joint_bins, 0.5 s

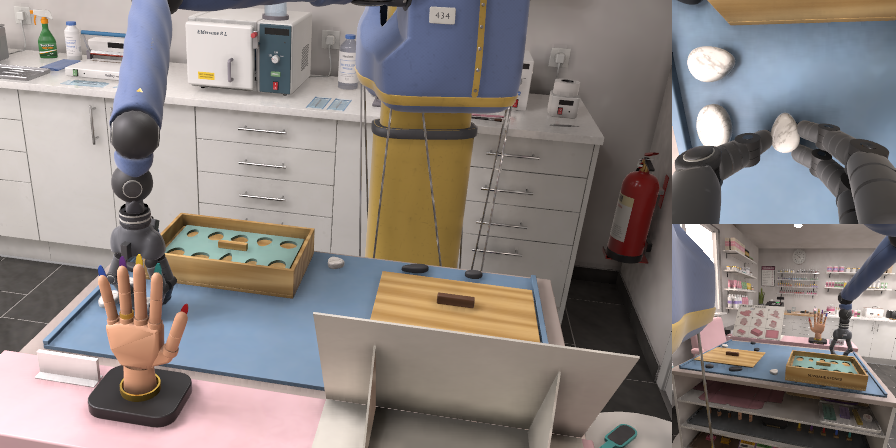R joints 90 67 -123 76 -58 8 31, 690 -758 874, 0 0 -100, 35 94 0, 24, tips 0 -24 176, 15 24 178, -15 20 177. Torso joints 870. Base. Camera 1942 -503 1629, -90 10 -42, 9 99 5

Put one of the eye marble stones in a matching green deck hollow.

156 156 133 173 99 110 132 15 128 128 128 128 128 128 128 128 128 127 128 128 128
